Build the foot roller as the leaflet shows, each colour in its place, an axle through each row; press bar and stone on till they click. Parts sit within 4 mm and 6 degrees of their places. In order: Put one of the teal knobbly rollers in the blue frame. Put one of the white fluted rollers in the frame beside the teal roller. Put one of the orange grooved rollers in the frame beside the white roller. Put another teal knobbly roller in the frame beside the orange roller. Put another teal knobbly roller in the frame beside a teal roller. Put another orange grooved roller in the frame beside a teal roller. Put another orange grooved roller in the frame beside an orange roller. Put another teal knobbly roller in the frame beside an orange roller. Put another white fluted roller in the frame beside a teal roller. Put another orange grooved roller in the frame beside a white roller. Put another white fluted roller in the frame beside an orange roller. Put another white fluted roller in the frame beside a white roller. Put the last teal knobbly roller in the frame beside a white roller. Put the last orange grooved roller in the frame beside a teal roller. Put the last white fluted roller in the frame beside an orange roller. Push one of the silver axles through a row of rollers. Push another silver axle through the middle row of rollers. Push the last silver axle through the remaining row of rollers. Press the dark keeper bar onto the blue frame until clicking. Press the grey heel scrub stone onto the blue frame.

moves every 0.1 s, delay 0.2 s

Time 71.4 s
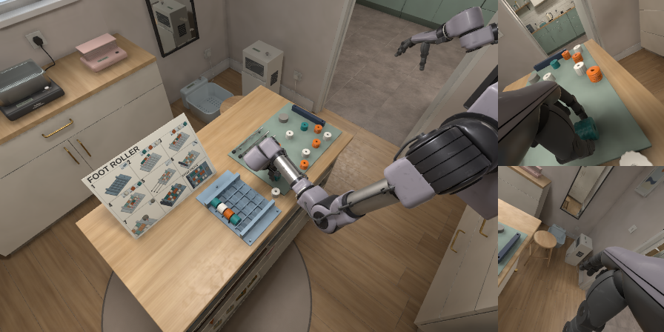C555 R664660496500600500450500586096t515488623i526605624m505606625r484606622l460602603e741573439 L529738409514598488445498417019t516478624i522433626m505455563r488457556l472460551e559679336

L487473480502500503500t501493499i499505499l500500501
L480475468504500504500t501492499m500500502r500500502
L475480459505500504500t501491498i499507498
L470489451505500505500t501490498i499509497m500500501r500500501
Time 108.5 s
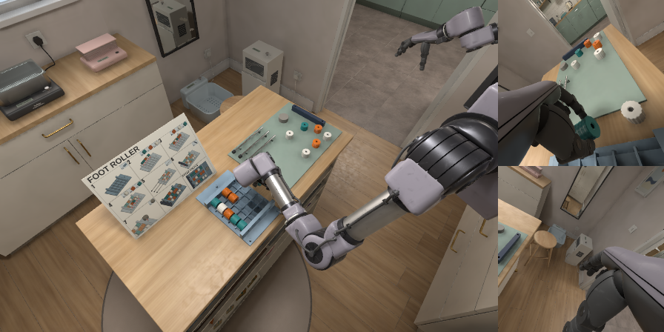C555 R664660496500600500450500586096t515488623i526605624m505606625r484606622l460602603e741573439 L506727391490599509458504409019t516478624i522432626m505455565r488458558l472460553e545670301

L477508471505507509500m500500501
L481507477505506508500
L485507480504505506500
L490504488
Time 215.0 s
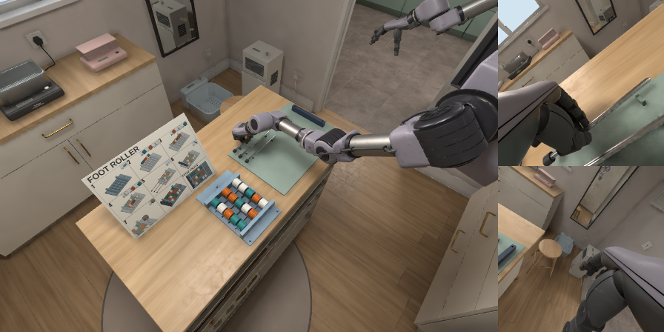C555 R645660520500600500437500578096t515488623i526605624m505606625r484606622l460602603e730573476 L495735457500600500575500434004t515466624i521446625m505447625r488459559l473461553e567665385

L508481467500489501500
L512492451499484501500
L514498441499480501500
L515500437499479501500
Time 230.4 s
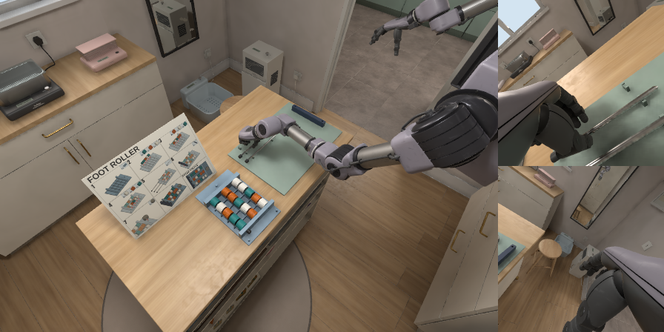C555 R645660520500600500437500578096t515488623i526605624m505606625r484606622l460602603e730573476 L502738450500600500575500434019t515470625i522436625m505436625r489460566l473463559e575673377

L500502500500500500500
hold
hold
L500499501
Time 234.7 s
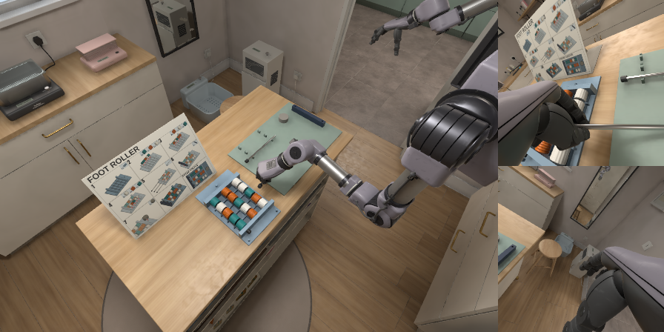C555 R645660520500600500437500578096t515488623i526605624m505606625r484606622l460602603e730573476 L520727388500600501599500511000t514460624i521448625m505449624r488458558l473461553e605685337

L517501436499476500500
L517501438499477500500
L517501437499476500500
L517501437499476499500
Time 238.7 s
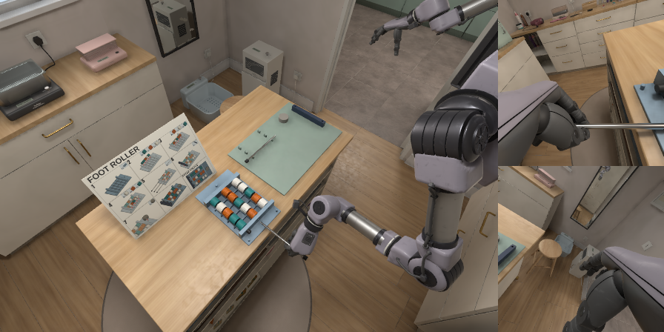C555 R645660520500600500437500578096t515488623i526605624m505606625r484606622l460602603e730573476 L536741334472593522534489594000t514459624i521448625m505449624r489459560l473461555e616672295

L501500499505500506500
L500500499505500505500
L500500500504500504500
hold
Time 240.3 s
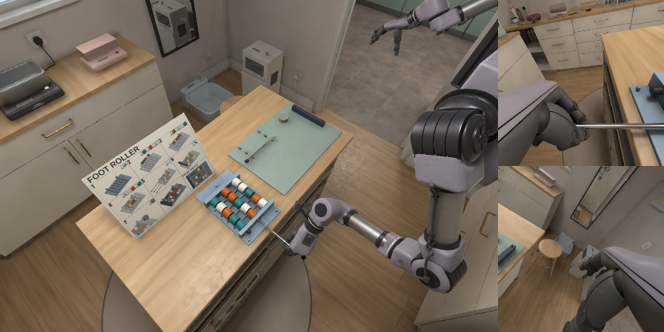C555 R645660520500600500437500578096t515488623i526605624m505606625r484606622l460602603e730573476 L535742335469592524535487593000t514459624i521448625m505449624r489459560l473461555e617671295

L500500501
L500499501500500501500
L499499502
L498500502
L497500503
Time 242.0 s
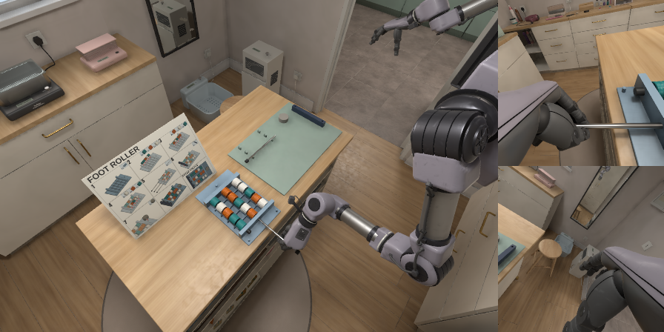C555 R645660520500600500437500578096t515488623i526605624m505606625r484606622l460602603e730573476 L530742339468592524535487593000t514459624i521448625m505449624r489459560l473461555e613675299

L495499503500500499500
L492499506
L491499509
L491500509
L490500510
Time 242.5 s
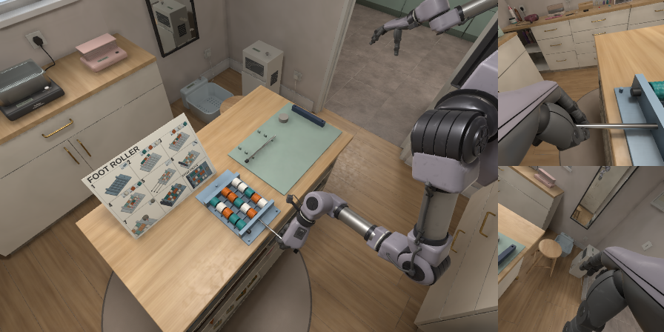C555 R645660520500600500437500578096t515488623i526605624m505606625r484606622l460602603e730573476 L528742341469592524535487593000t514459624i521448625m505449624r489459560l473461555e610676301

L489500510
L489500510
L490500509
L491499508
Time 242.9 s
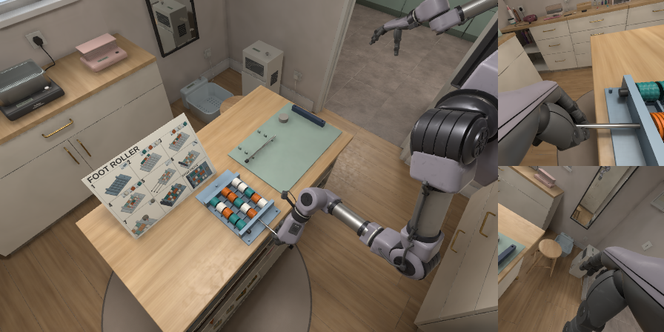C555 R645660520500600500437500578096t515488623i526605624m505606625r484606622l460602603e730573476 L524742345469592524535487593000t514459624i521448625m505449624r489459560l473461555e607678305

L493500507
L494500505
hold
hold
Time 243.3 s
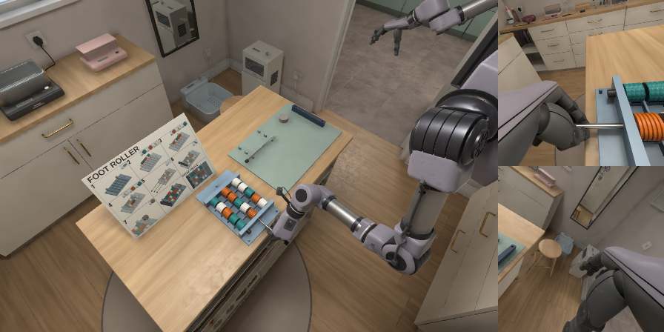C555 R645660520500600500437500578096t515488623i526605624m505606625r484606622l460602603e730573476 L520742348469592524535487593000t514459624i521449625m505449624r489459560l473461555e604680308

hold
hold
hold
hold
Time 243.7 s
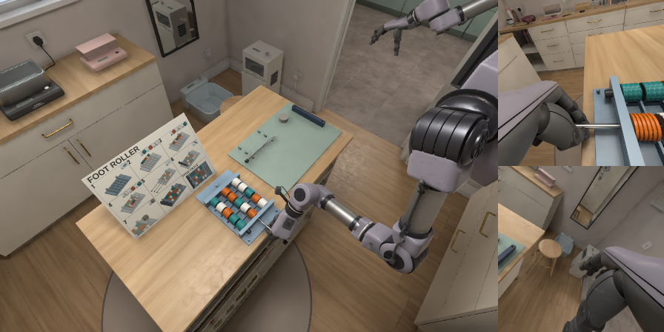C555 R645660520500600500437500578096t515488623i526605624m505606625r484606622l460602603e730573476 L520742349469592524535487593000t514459624i521449625m505449624r489459561l473461555e604680308

hold
hold
hold
hold
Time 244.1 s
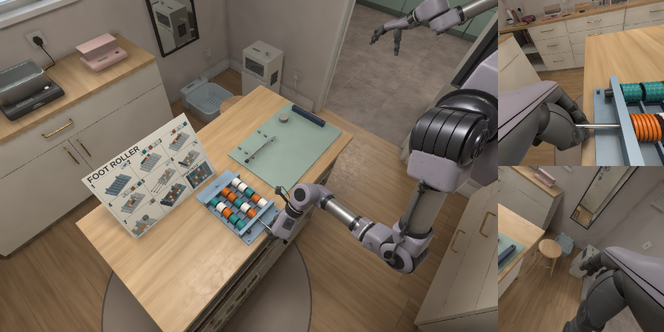C555 R645660520500600500437500578096t515488623i526605624m505606625r484606622l460602603e730573476 L520742349469592524535487593000t514459624i521449625m505449624r489459561l473461555e604680308

L500500501t501497499i500502499
Lt500499500i500501500
Lt500501500i500499500
Lm500499500
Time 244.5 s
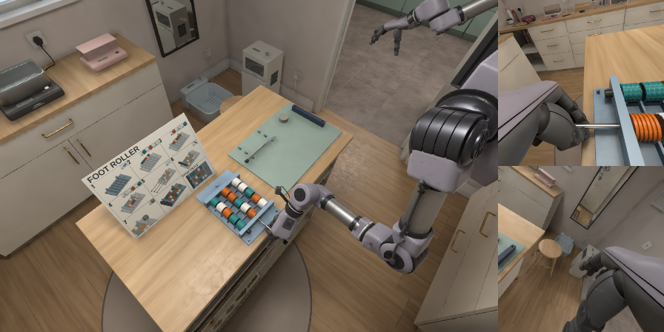C555 R645660520500600500437500578096t515488623i526605624m505606625r484606622l460602603e730573476 L520742349469592524535487593000t514459624i521448625m505449624r489459561l473461555e604680308

Lt500503500i501494500m500496501r500500502l500501502
Lt500505500m500494501
Lt501508500i501491500m500491501r500501503l500501503
Lt501508500i501492500m500491500r500501503
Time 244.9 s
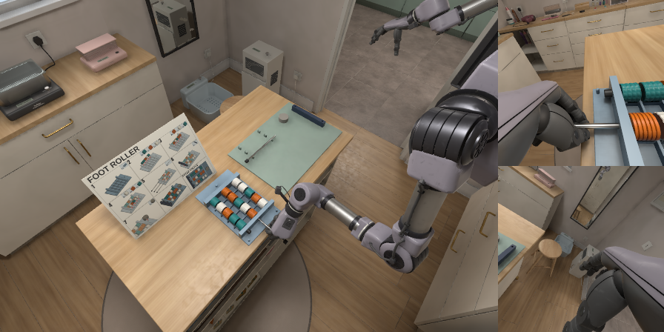C555 R645660520500600500437500578096t515488623i526605624m505606625r484606622l460602603e730573476 L520742349469592524535487593001t514462624i521445625m505446625r489459562l473461556e604680308

Ll500500502
Lm500497500r500500502
Ll500500501
hold
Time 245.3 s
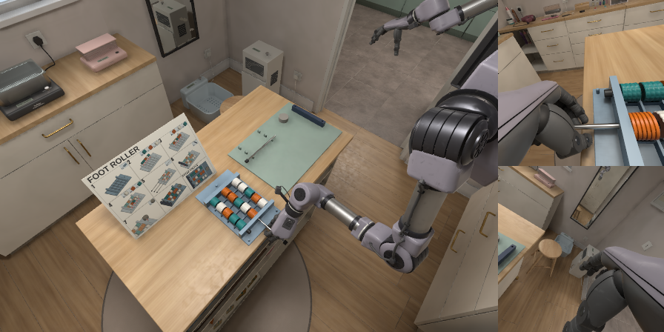C555 R645660520500600500437500578096t515488623i526605624m505606625r484606622l460602603e730573476 L520742349469592524535487593019t515470624i522436625m505437625r489460565l473462559e604680308

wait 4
L500500499499501499500
L501499498496504497500
L502497497493509495500
L503497496492511493500
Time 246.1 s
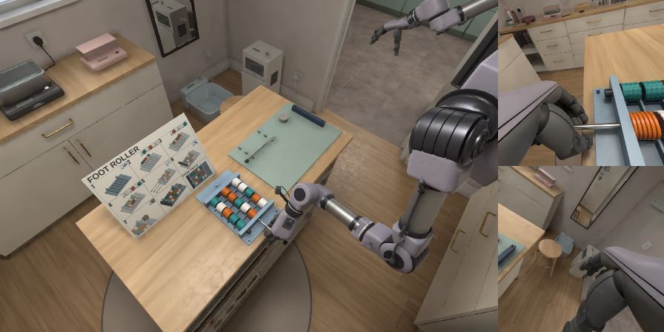C555 R645660520500600500437500578096t515488623i526605624m505606625r484606622l460602603e730573476 L520742348471593523537489592019t515470624i522436626m505437625r489460566l473462559e603680308

L504497495492511493500
L504497496492511493500
L504497496491511493500
L503497496492511493500
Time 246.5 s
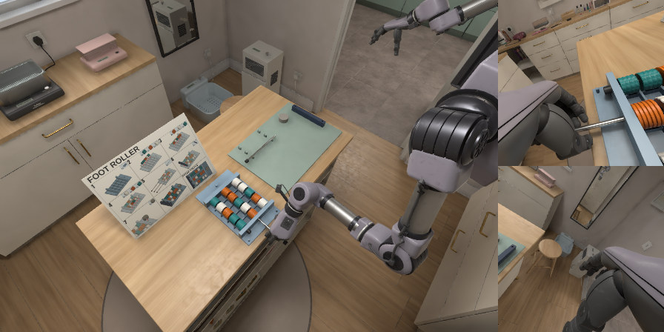C555 R645660520500600500437500578096t515488623i526605624m505606625r484606622l460602603e730573476 L522741346484597515550495586019t515470624i522436626m505437625r489460566l473462559e603680307

L503497496492512493500
L503498496492511493500
L503498497492510494500
L502498498495506496500
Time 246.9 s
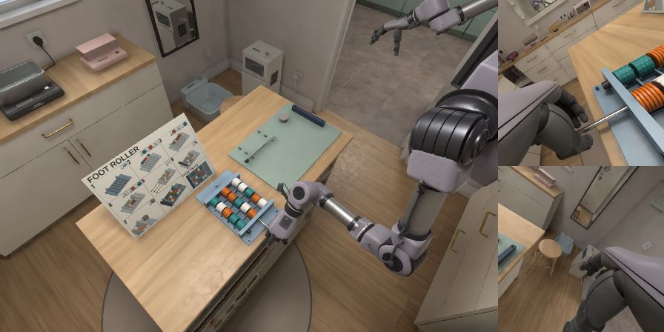C555 R645660520500600500437500578096t515488623i526605624m505606625r484606622l460602603e730573476 L524740344495600506563499578019t515470624i522436626m505437625r489460566l473462559e602679306

hold
hold
hold
L500502501
L500504501
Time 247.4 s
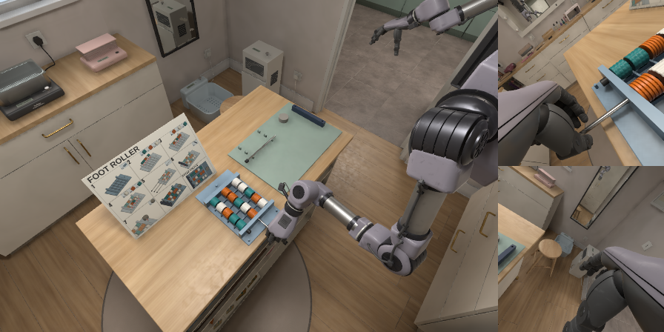C555 R645660520500600500437500578096t515488623i526605624m505606625r484606622l460602603e730573476 L524739344499600501567500574019t515470624i522436626m505437625r489460566l473462559e602679306

hold
hold
hold
Lt500497501i500504500m500503501
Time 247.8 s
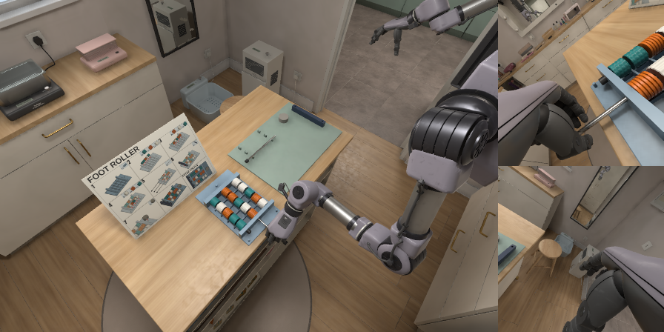C555 R645660520500600500437500578096t515488623i526605624m505606625r484606622l460602603e730573476 L524740344499600501567500574019t515470624i522436626m505437625r489460566l473462559e602680307

Lt500496501i499506500m500504501
Lt500495500m500505500
Lt500494500i499506500m500506500
Lt500494500i499506500m500506500
Lt500495500i499506500m500506500
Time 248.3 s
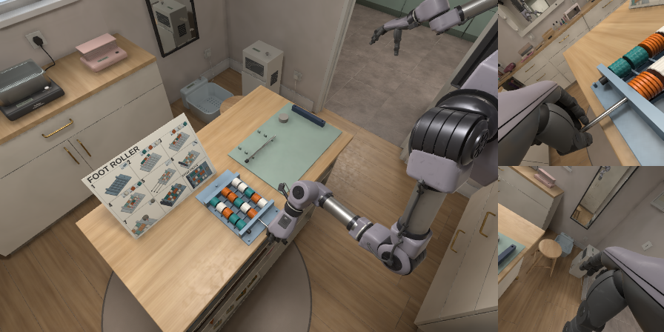C555 R645660520500600500437500578096t515488623i526605624m505606625r484606622l460602603e730573476 L524740344499600501567500574010t515466625i521441626m505441626r489460566l473462559e602680307

Lt500497499i500502499m500502499
Lt501492497i500503498m500503498r500500498l500500499
Lt501491496r500500497l500500497
Lt501490497i500505499m500505498
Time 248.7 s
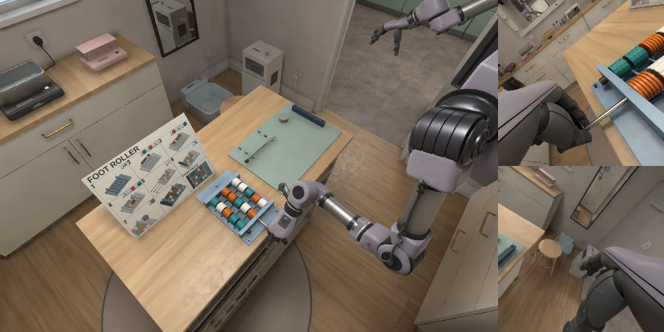C555 R645660520500600500437500578096t515488623i526605624m505606625r484606622l460602603e730573476 L524740344499600501567500574005t515465625i521445626m505445626r489460566l473462559e602680307

Lr500500497l500500498
Lr500500497l500500498
hold
L500498500499501500500r500499498l500500498
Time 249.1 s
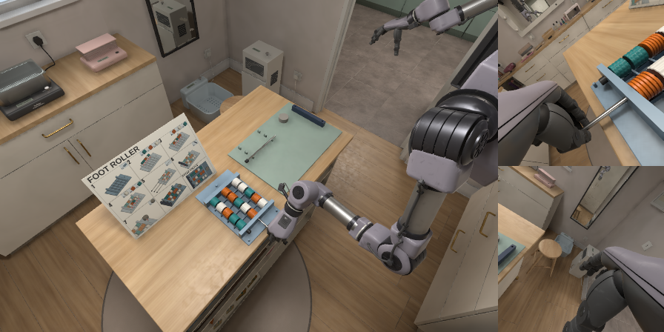C555 R645660520500600500437500578096t515488623i526605624m505606625r484606622l460602603e730573476 L524740344499600501567500574004t515463625i521445626m505445626r489460562l473462556e602680307

L500496499
L499496500499501499500
L497498501r500499499l500499499
L494499505
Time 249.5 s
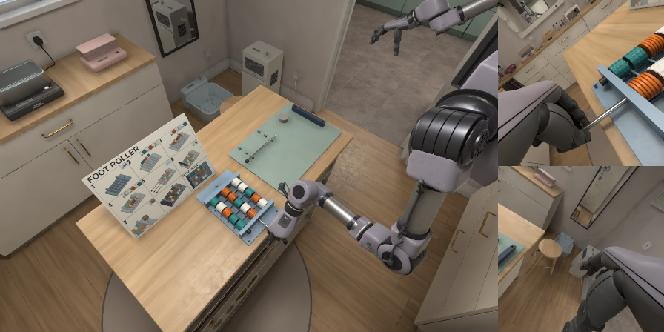C555 R645660520500600500437500578096t515488623i526605624m505606625r484606622l460602603e730573476 L524739344499600500568500573004t515464625i521445626m505445626r488459559l473462554e601680307

L491500508
L489500511
L487499513
L486499513
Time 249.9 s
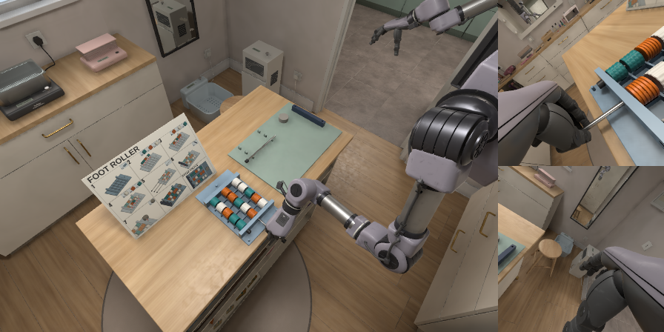C555 R645660520500600500437500578096t515488623i526605624m505606625r484606622l460602603e730573476 L521739347500600500568500573004t515464625i521445626m505445626r488458559l473461553e598681310

L486500513
L487500512
L489500510
L492500507
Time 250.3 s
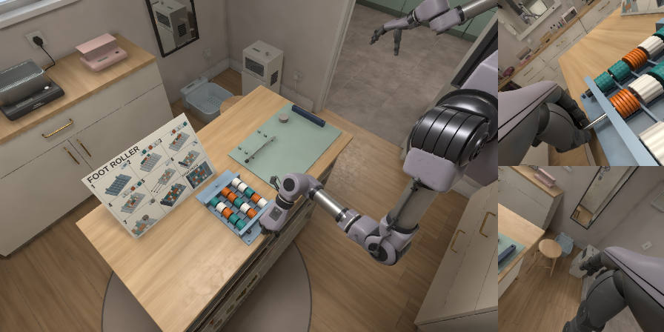C555 R645660520500600500437500578096t515488623i526605624m505606625r484606622l460602603e730573476 L516739351500600500568500573004t515464625i521445626m505445626r488458559l473461553e594683316

L495500504
L498500502
L499500501
hold
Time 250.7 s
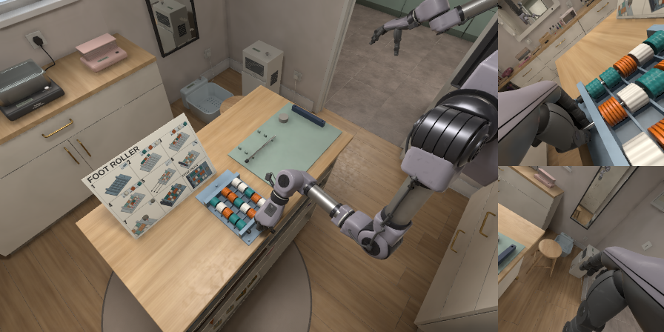C555 R645660520500600500437500578096t515488623i526605624m505606625r484606622l460602603e730573476 L513739354500600500568500573004t515464625i521445626m505445626r488458559l473461553e592683318

hold
hold
Lt501495499i500502499m500502499
Lt499500500i500501500m500501500
Lt500501500i500499500m500499500
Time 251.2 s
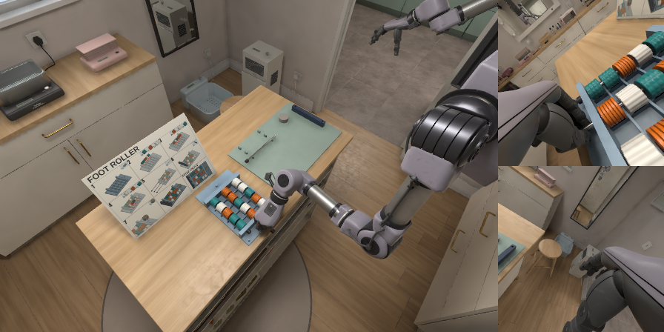C555 R645660520500600500437500578096t515488623i526605624m505606625r484606622l460602603e730573476 L513739354500600500568500573004t515464625i521445626m505445626r488458559l473461553e592683318

hold
Lt500501500i500499500m500498500
Li500498500
Lt500504500i500495500m500495500
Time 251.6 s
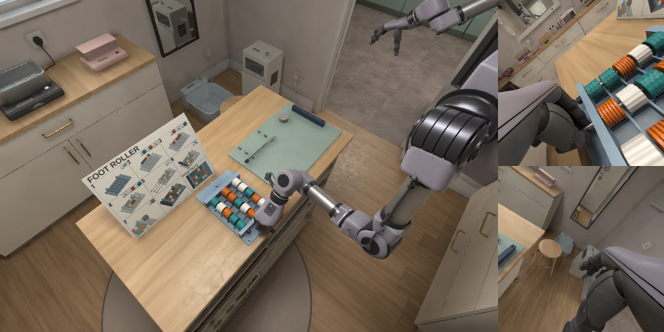C555 R645660520500600500437500578096t515488623i526605624m505606625r484606622l460602603e730573476 L513739354500600500568500573007t515466625i521444626m505444626r488458559l473461553e592683318

Lt500505499i501493499m500494499r500501504l500501503
Lt500503499r500501505l500501504
Li500497500r500501505l500501505
Lt500499500r500501504
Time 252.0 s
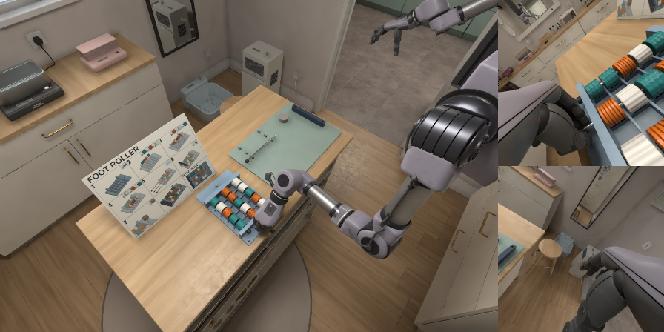C555 R645660520500600500437500578096t515488623i526605624m505606625r484606622l460602603e730573476 L513739354500600500568500573016t515469625i522439625m505439625r488459561l473462555e592683318

Li500501500l500500502
Ll500500501
hold
L502494499
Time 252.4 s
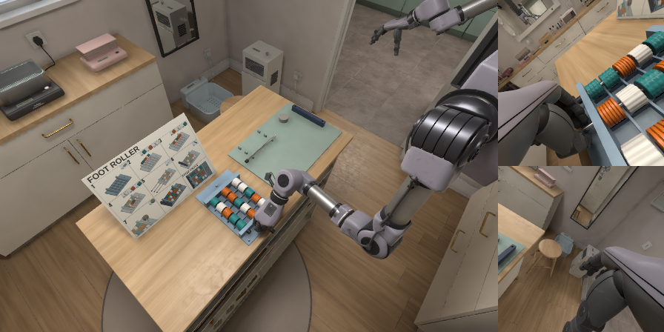C555 R645660520500600500437500578096t515488623i526605624m505606625r484606622l460602603e730573476 L513739354500600500568500573017t515469624i522437625m505437625r489460566l473462559e592683318

L505485497
L513484492m500501500
L525490485500499500500
L533498481
